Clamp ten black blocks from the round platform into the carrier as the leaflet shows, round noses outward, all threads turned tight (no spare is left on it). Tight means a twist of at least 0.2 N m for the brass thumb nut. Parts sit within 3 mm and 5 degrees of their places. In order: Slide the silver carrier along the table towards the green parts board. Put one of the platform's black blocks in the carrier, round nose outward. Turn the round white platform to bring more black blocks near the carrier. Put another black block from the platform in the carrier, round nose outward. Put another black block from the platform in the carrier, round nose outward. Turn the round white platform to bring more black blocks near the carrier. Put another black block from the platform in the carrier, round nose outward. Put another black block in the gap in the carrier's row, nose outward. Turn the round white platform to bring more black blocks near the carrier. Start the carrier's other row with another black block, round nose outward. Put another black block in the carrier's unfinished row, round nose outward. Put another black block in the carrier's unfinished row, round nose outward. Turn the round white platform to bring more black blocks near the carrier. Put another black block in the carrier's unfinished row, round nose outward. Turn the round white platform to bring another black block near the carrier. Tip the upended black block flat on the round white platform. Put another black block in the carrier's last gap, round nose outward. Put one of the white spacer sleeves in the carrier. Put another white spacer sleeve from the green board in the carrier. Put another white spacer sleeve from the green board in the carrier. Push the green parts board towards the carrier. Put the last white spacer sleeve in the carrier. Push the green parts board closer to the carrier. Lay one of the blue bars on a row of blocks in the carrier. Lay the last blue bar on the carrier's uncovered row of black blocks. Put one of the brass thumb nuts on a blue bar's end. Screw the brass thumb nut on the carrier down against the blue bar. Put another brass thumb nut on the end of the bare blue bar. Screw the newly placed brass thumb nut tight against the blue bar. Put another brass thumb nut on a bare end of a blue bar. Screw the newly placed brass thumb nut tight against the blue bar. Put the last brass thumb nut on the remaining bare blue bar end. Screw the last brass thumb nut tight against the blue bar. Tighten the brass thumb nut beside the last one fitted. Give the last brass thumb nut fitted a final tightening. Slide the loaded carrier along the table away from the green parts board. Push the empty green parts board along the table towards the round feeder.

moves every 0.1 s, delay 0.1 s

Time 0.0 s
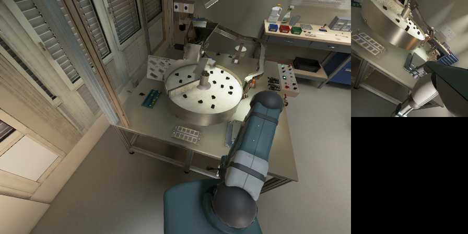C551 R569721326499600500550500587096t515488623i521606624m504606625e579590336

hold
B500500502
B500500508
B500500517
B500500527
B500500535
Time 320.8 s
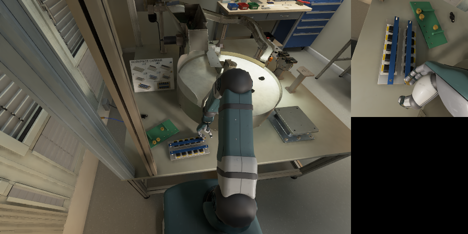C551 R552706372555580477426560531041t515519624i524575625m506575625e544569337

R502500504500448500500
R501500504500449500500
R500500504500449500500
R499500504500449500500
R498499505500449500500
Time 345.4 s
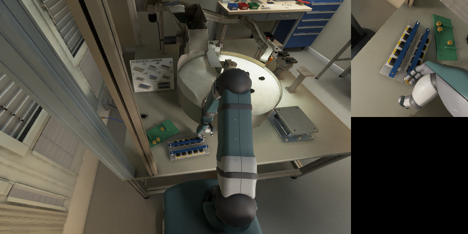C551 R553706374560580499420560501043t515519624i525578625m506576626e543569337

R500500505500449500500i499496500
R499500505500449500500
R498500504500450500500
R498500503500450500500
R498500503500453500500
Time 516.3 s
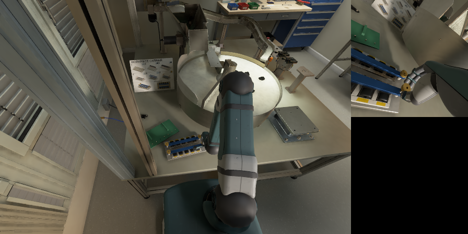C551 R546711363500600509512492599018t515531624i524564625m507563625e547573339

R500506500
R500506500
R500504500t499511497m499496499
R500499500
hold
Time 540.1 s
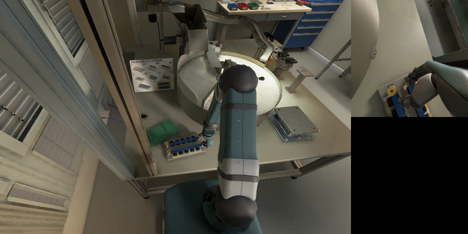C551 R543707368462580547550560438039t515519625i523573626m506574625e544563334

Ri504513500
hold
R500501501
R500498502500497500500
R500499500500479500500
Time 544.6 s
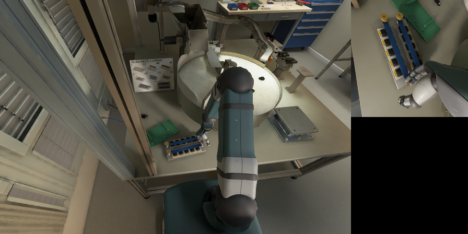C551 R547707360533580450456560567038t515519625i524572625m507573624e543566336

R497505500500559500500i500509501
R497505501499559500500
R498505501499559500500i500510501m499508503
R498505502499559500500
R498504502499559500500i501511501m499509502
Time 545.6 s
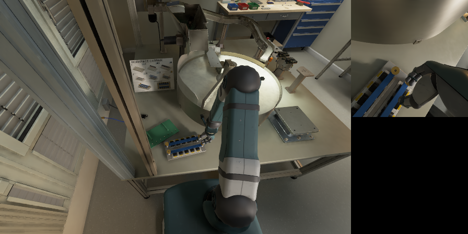C551 R541708365440580496580560507038t515519625i523572625m506572625e547565334

R502505503499556500500
R503505502499555500500i502514501
R503505502499551500500i503514500m499512502
R502505501499533500500m499512502
Rm500512502
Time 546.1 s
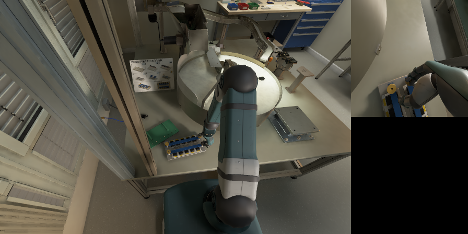C551 R543707368460580545553560440040t515519625i523574625m506574625e544564334

R501505499500503500500i503513501m500512502
hold
hold
R500501500i503513501
R500498500500497500500
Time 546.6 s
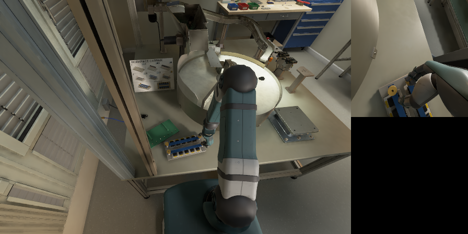C551 R543707368463580547550560438040t515519625i524575625m506574625e544564334

R499498499500479500500m501510502
R498500498500459500500i502508501
R498501497500449500500m501504501
R498502497500447500500i501503500m501502500
R498503497500446500500i500502500m501500500
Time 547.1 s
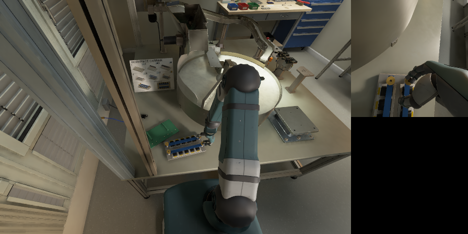C551 R541706366443580518576560476048t515519625i525581626m507582627e545563333

R498503497501446500500i500501500m500498499
R499502496501445500500i499499500m500497499
R500502495500444500500i500498500m500497499
R501502495500444500500i500497500m500495499
R502501496500444500500i500497500
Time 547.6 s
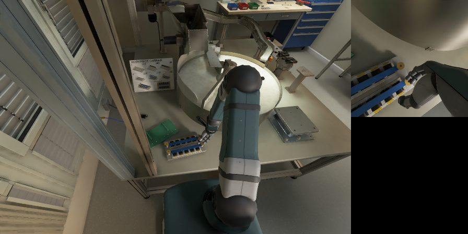C551 R541706362454580461561560551045t515519625i525579626m507578626e547564333

R503501496500443500500i499497500
R504500497500443500500m500498500
R505500499500443500500i499498500
R505500499500443500500
R505500500500442500500
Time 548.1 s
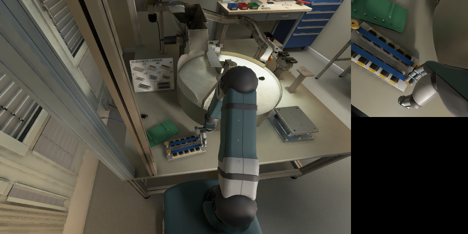C551 R546707359510580441487560579041t515519625i524575626m507574625e545565335

R505500501500442500500
R504500502500442500500
R504500503500442500500
R503500504500442500500
R503500504499442500500
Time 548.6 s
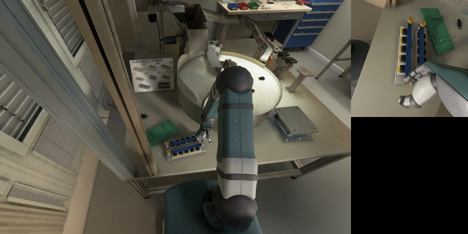C551 R550706362557580481425560526041t515519625i524575626m507574625e542565335

R502500505500443500500
R500500505500444500500
R499500505500444500500
R498500504500444500500
R498500504500445500500
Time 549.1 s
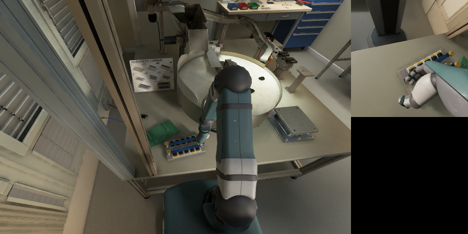C551 R550707366546580539439560448041t515519625i524575626m507574625e540564334

R497501503500449500500
R498504501500468500500
R499507499500491500500
R501506498500520500500
R503505499500543500500i501503500m500502500
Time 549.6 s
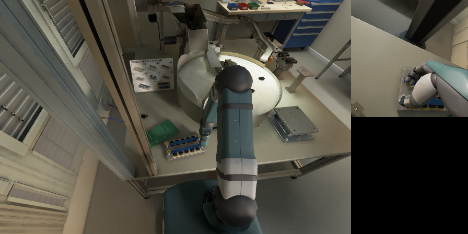C551 R548708368519580557475560424037t515519625i523571625m507572625e541564334

R503504498500554500500m500504501
R503503498501556500500i501506500
R503503497501557500500m499505502
R502503497500558500500i501506501m499506502
R501504497500559500500i501506501
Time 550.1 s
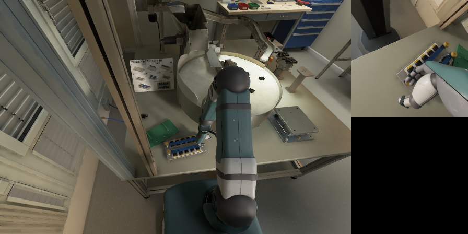C551 R550708364558580517423560478038t515519625i523572625m506572624e540566335

R500504496500559500500i501506501
R499504496501559500500m500506502
R499504497500559500500i501507501
R498504498500560500500m500507502
R497504498500560500500
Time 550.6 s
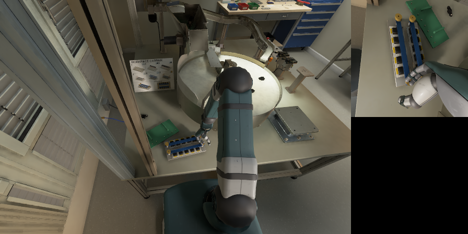C551 R548708360543580458443560555039t515519625i524573625m506573625e542567336

R497504499500560500500i501508501m500507503
R497504500500559500500
R497504501500559500500
R497505501499559500500i501509501m499508502
R498505502499559501500
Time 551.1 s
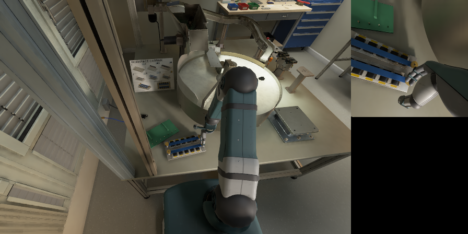C551 R543708360485581443520559578039t515519625i524573625m507573625e546566335

R498505503499559500500m499509502
R499504503499558500500
R500504503499557501500i501510502
R500504503499556500500i501511502m499510503
R501504503499556500500
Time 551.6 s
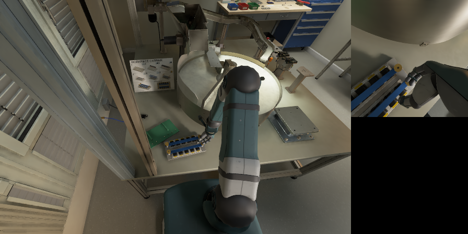C551 R541708364442580484577560523038t515519625i524572625m506572625e547565334

R501505503499556500500i501512501m499511502
R502505503499555500500
R503505502499555500500i502512500
R503505502499551500500i502512500
R501506501499533500500i502512500m500510502
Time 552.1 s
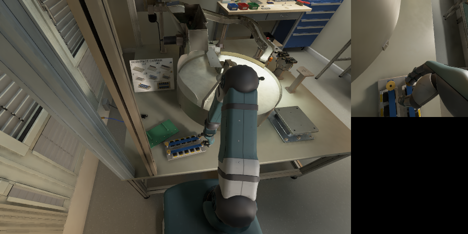C551 R543707368454580539561560449040t515519625i523573626m506574625e545564334

R500506500500513500500i502512500
R499506500
Rm500509502
R499505500
R499501501
R499498502500498500500
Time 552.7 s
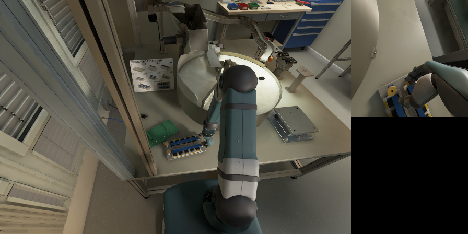C551 R543707368462580547550560438041t515519625i524575625m506575625e544564334

R499498500500480500500m501507502
R498500498500460500500i501506500m501504501
R498501497501449500500i501504501m501502501
R498501497501447500500i501502501m500501500
R498502497500446500500i500500501m500499500
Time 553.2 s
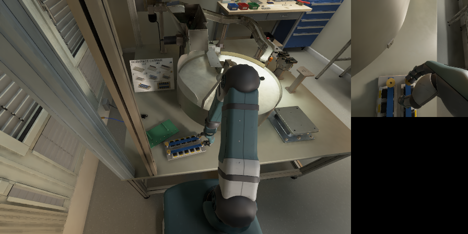C551 R541706367445580523573560468047t515519625i525581625m507580627e545563333

R498502497500445500500i500498500m500496499
R499502496500445500500i500498500m500494499
R500502496500445500500i500497500m500495499
R501501495500444500500i500497500m500497499
R502500496500444500500i500497499
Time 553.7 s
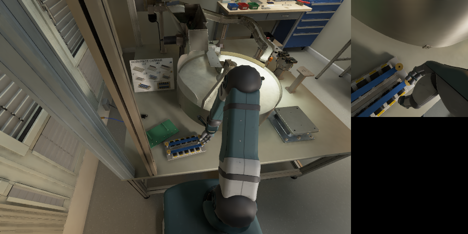C551 R541706362450580466566560545043t515519625i524578626m507576626e547564334

R503500497500443500500
R504500497500443500500i500498500
R505500498500443500500
R505500499500442500500
R505500500500442500500
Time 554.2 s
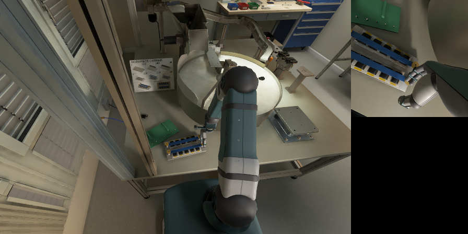C551 R545707359504580440495560580041t515519625i524575626m507574625e545566335

R505500501500442500500
R505500502500442500500
R504500503500442500500
R503500504500442500500
R502500504500443500500
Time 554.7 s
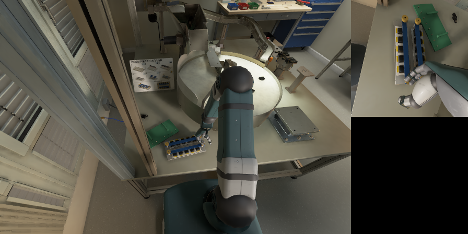C551 R549707361554580475428560534040t515519625i524574626m507574625e542565335

R502500504500443500500
R501500505500443500500
R499500505500444500500
R498500505500444500500
R498500504500445500500
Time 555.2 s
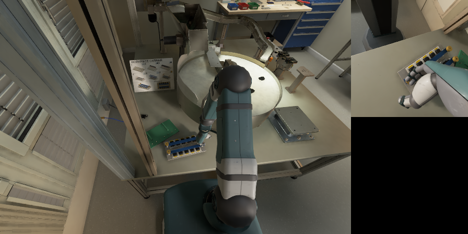C551 R550707366550580534434560455040t515519625i524574626m507574625e540564334

R497501503500449500500
R498505501500468500500
R499509499500492500500
R501508498500521500500
R503506498500543500500i500504500m500503501
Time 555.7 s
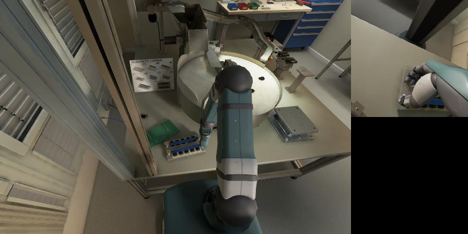C551 R548708368517580558477560424037t515519625i524571625m507572625e541565335

R503506498500555500500i500506501m500505502
R503506497501558500500i500508501m499507502
R502506497501558500500i501509501
R502506498501559500500i501510501m499509503
R501507498501560500500i502511501m499509503
